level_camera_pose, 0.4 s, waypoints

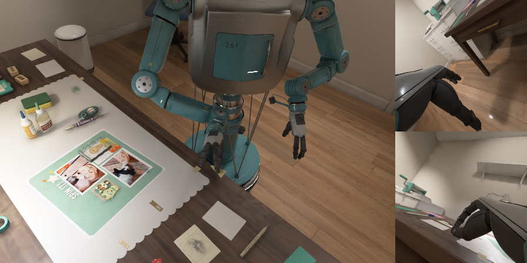R 85 709 561, 5 54 -84, -37 -77 -52, 46, tips 20 35 124, 21 44 119, 4 147 108. L 393 803 771, 0 100 0, -19 0 98, 96, tips 15 12 123, 21 -106 124, 4 -106 125. Camera 1498, 3 69 72, 100 -4 0
R521677390505554416463423448046t500500500i500500500m500500500 L598701443500600500481500598096t500500500i500500500m500500500

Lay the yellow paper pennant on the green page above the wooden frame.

R486672380502565424452434442031t501506498i499496498
